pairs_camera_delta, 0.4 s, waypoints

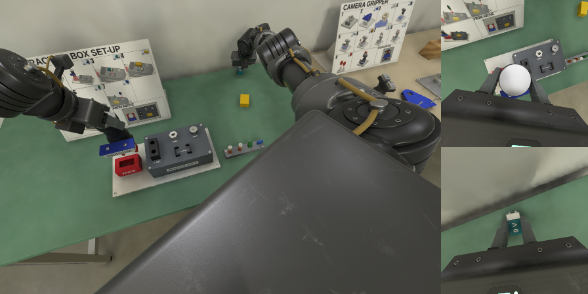R 101 -407 955, -7 11 99, 99 -13 8, 25. L -288 -62 470, 9 13 99, 97 19 -12, 57. Head -41 58. Camera 621, 0 -52 -85

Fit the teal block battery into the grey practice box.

R: position x=+0 y=+0 z=-1 rotation rx=+0.1 ry=+0.0 rz=+0.0 grip=-25 | L: position x=-42 y=+32 z=+37 rotation rx=+0.5 ry=+0.0 rz=+0.0 grip=-10
